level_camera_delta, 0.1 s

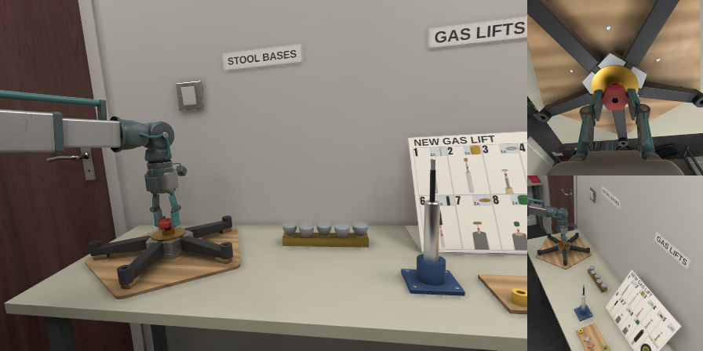R -277 249 819, 0 100 0, 96 0 -29, 39. Base. Camera 343, -1 17 98, 100 7 0

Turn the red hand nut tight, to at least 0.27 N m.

R500500500500521500491 B500500500
